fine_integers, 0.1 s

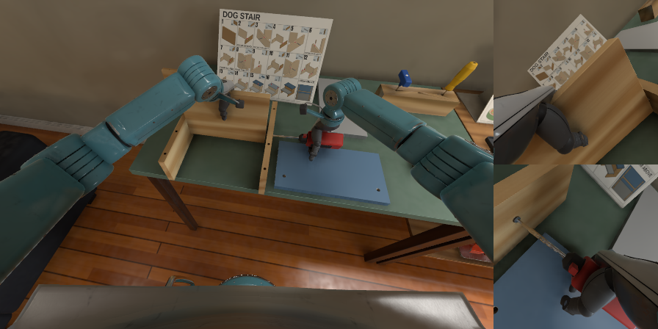R 537 -210 827, -59 14 -80, 77 -20 -60, 0, tips 17 23 123, 20 39 107, 5 31 85. L 624 68 938, 10 -1 -100, -98 19 -10, 11, tips 10 -21 124, 21 -47 125, 4 -48 124. Base. Camera 134 1 1366, 56 1 -83, 2 -100 0
53671,-21021,82681,-20342,-15868,5394,0,1744,2295,12301,2031,3914,10736,537,3059,8521,62442,6812,93842,-19545,23670,-1085,1149,975,-2090,12359,2082,-4727,12463,360,-4751,12407,0,0,0

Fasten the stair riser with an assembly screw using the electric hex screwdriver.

53649,-19948,82955,-20171,-15915,5901,0,2372,4795,11906,2031,3188,10282,596,2594,7301,61965,5503,93684,-19310,23804,-1288,0,2043,-6824,10341,1695,-1734,10599,573,-3442,11549,-3,-1,0
